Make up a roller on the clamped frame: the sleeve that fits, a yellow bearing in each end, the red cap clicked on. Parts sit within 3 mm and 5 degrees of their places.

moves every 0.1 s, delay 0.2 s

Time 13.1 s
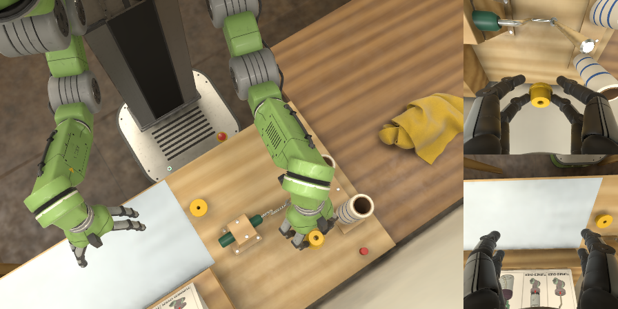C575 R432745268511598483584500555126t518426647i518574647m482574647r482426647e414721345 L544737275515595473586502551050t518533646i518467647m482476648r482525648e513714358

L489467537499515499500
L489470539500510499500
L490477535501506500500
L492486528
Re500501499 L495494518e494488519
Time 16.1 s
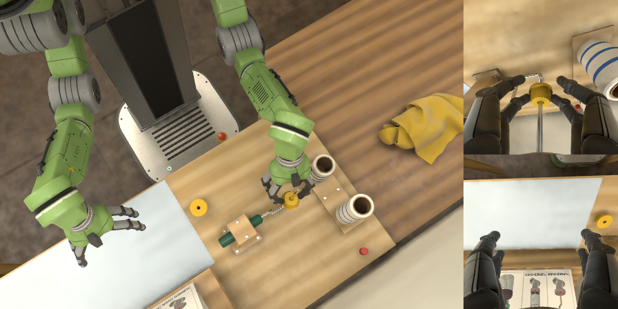C575 R432745268511598483584500555126t518426647i518574647m482574647r482426647e414721345 L536766299509594468596501528050t518533646i518467647m482476648r482525648e504734386

L500506501
L499503501
L500501501
hold
hold
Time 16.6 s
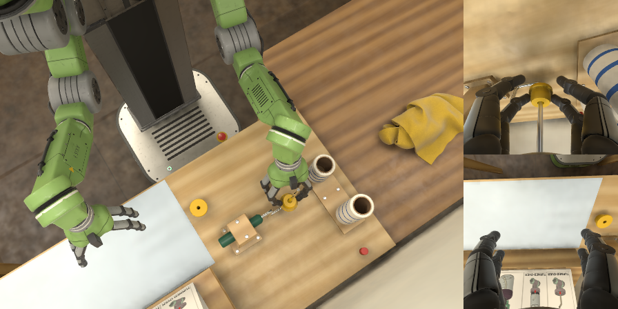C575 R432745268511598483584500555126t518426647i518574647m482574647r482426647e414721345 L536770299509594468596500528050t518533646i518467647m482476648r482525648e504735387

Lt500507500i500495499m500495500r500505500
Li500495500m500494501r500506501
Li500495500m500493501r500507501
Li500497500m500494500r500505500
Li500498500m500497499r500503499
Lm500497499r500503499
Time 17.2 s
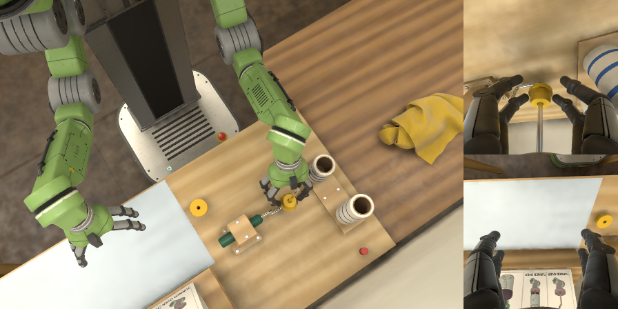C575 R432745268511598483584500555126t518426647i518574647m482574647r482426647e414721345 L536771299509594468596500528061t518539646i518462647m482470649r482531649e504735387

Lm500497499r500503499
Lm500496499r500503499
Lm500496499r500504499
Lm500496499r500504499
Lm500496500r500504500
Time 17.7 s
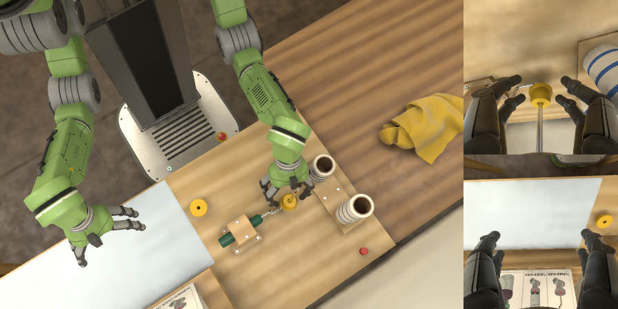C575 R432745268511598483584500555126t518426647i518574647m482574647r482426647e414721345 L536771299509594468596500528062t518539646i518461647m482464647r482535647e504735387

hold
L499498502i500499500m500498500r500502500
L499492504
L498483507
L498470513
L498461518
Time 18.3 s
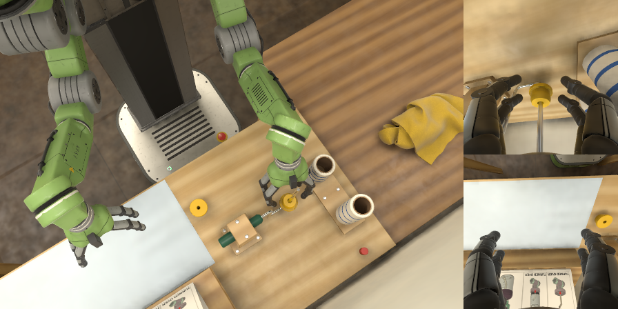C575 R432745268511598483584500555126t518426647i518574647m482574647r482426647e414721345 L536768300509594468596500527063t518539646i518461647m482460647r482539647e503734388

L504456521499500500500
L512456520499500499500
L525461514499500499500
L536468505499500500500
L543475494499500500500
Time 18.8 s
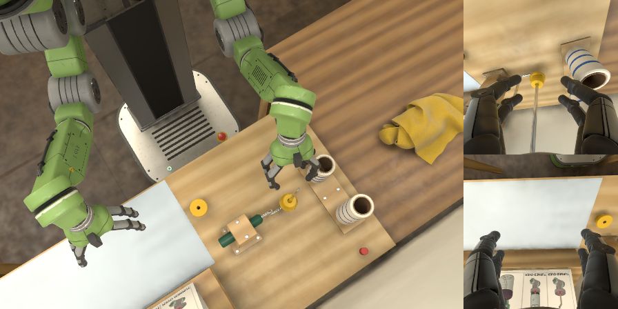C575 R432745268511598483584500555126t518426647i518574647m482574647r482426647e414721345 L538748309510593466596500528063t518539646i518460647m482460647r482540647e505728389

L545480484498499499500
L543485476
L541488471498500499500
L538490468
L534493468
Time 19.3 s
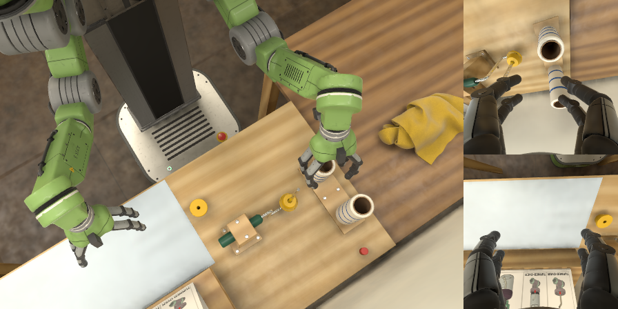C575 R433745268511598483584500555126t518426647i518574647m482574647r482426647e414721345 L561738302510593464596501528063t518539646i518460647m482460647r482540647e518720377

L526498474
L518503481
L510505489
L503505496
L500503500
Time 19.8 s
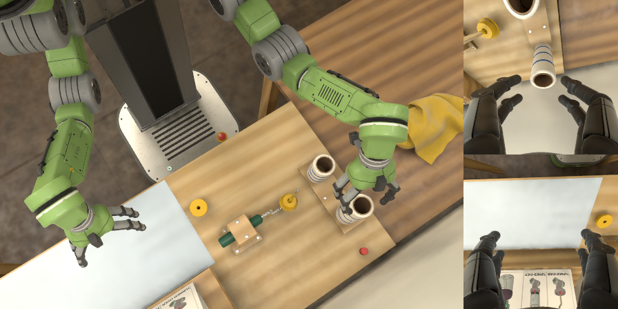C575 R433745268511598483584500555126t518426647i518574647m482574647r482426647e414721345 L576736289510593463596501528063t518539646i518460647m482460647r482540647e528713366

L499501500
hold
hold
L499509501i500501500m500501500r500499500
L499519501t500495500i500507499m500507499r500493499
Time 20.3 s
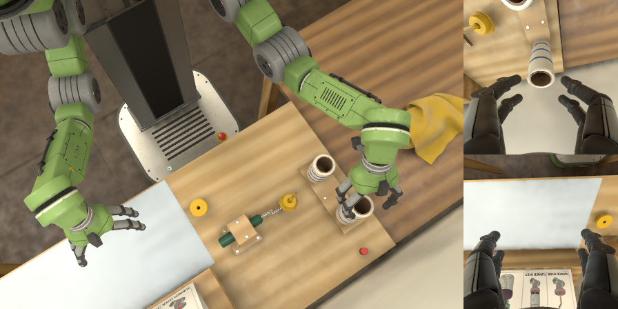C575 R432745268511598483584500555126t518426647i518574647m482574647r482426647e414721345 L576738288511592463596500528063t518539646i518460647m482460647r482540647e528714366

L499526501t500499500i500501500m500502500r500498500
L499526500t500493500i500509499m500509499r500491499
L499522501t500501500i500498500m500498500r500502500
L500515501
L500509501
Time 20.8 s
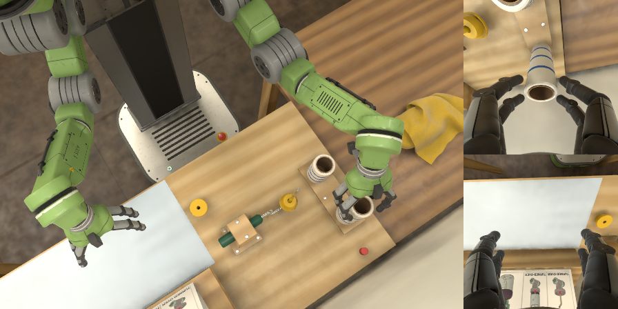C575 R432745268511598483584500555126t518426647i518574647m482574647r482426647e414721345 L576748288510592463596500528054t518535646i518466646m482466646r482534646e526720369

L500504501
hold
L499500501
L499500501
hold
Lt500497500i500503500m500503500r500497500
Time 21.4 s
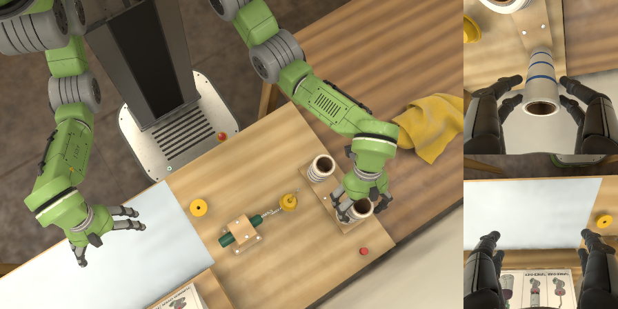C575 R432745268511598483584500555126t518426647i518574647m482574647r482426647e414721345 L576752288511592463596500528059t518538646i518463646m482462646r482537646e525721369

Lt500495500i500505500m500505500r500495500
hold
Lt500495500i500505500m500505500r500495500
Lt500495500i500505500m500505500r500495500
Li500505500r500495500
Lt500496499i500506499m500506499r500494499
Lt500484495i500524493m500523493r500477493
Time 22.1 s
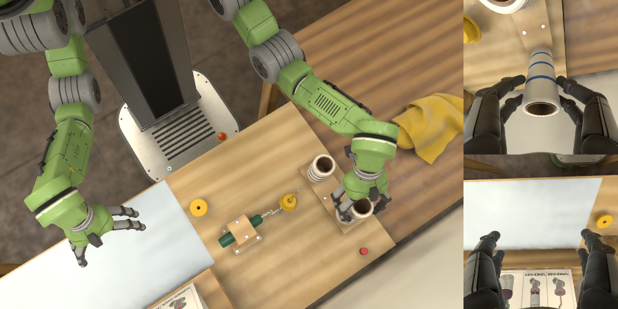C575 R432745268511598483584500555126t518426647i518574647m482574647r482426647e414721345 L576752288511592463596500528046t518530646i518469646m482469646r482531646e525721369

L500498501t500473490i500539484m500537484r500463484
L500490501t500473490i500538483m500536484r500464484
L499480501t500478492i500532487m500529488r500470488
L498466501t499482494i500527490m500524491r500475491
L496456501t499485496i500523493m500520494r500479494
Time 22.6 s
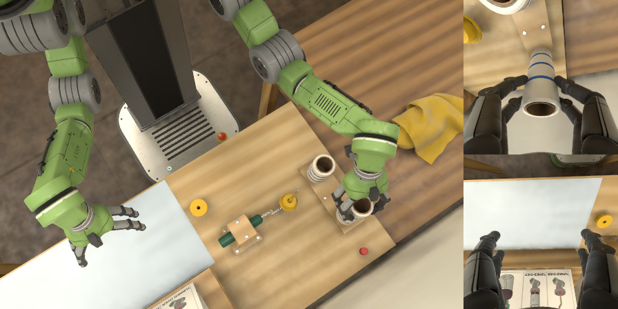C575 R433745268511598483584500555126t518426647i518574647m482574647r482426647e414721345 L576750288511592463596500528039t519527646i518472646m482474645r482526646e526719369

L492449502t499487497i500520494m500517495r500482495
L487449504t499488497i500518495m500515496r500484495
L482449505t500489497i500517495m500514496r500485495
L477451506t500490497i500515496m500512497r500486496
L473453507i500514496m500511497r500487496
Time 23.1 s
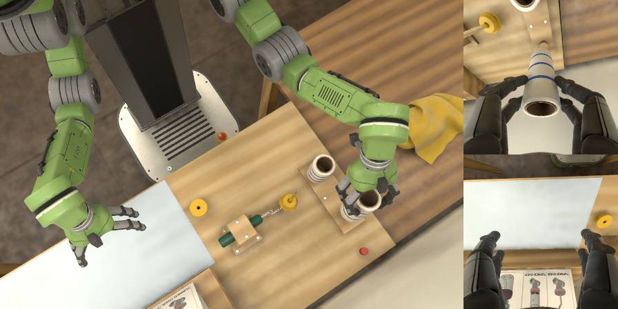C575 R433745268511598483584500555126t518426647i518574647m482574647r482426647e414721345 L572727289511592462596500528040t519528646i518472646m482474646r482527646e527709365

L469456507
L466459508
L463462508t499489497i500516495m500513496r500486496
L459469508i500517495m500514496r500485496
L457476508
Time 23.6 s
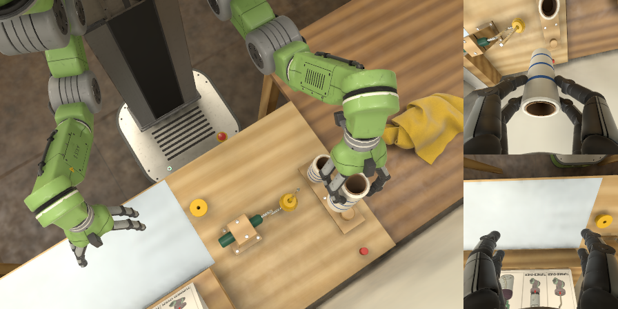C575 R432745268511598483584500555126t518426647i518574647m482574647r482426647e414721345 L557704291511592462596500528041t519528646i518472646m482473646r482527646e520697365

Re500501499 L462485507e479484512
L471492505e485491508
L482499503
L491502502
L497502502
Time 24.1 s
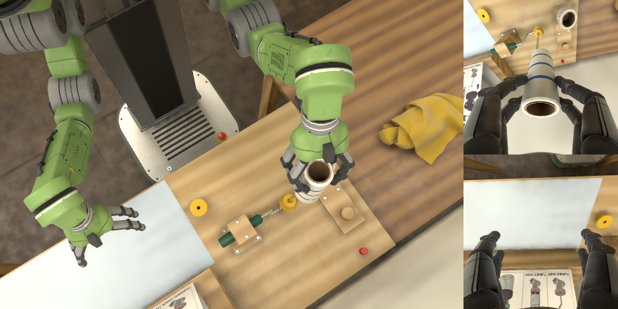C575 R432745268511598483584500555126t518426647i518574647m482574647r482426647e414721345 L539695294511592462596500528041t519528646i518472646m482474646r482527646e511691369

hold
L500501502
hold
hold
hold
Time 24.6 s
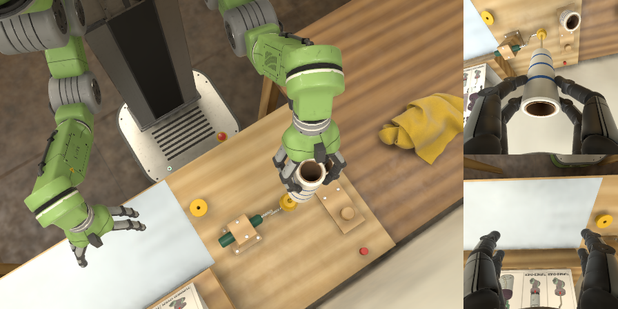C575 R432745268511598483584500555126t518426647i518574647m482574647r482426647e414721345 L537697294511592463596500528041t519528646i518472646m482474646r482527646e510692370

L500506501501500501500
L500514500503500501500
L500525500503500501500
L500533501502500501500
L499542502
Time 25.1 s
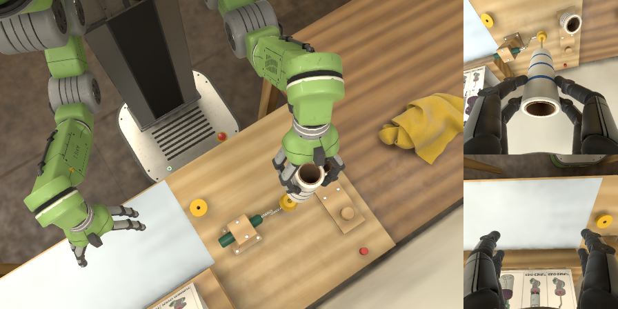C575 R432745268511598483584500555126t518426647i518574647m482574647r482426647e414721345 L537702294510593465596500528041t519528646i518472646m482474646r482527646e510695369

L500548502e496535509
L500550502e495531513
L500547501e495528513
L499539501
L499532501
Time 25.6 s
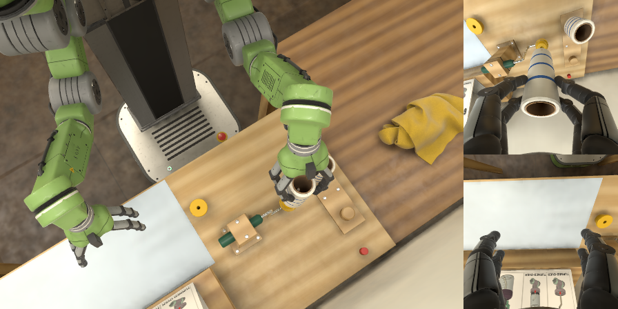C575 R432745268511598483584500555126t518426647i518574647m482574647r482426647e414722345 L537727294509594466596501528041t519528646i518472646m482474646r482527646e509711374

L500523501
L500518502
L500514502
L500513502
L500510501
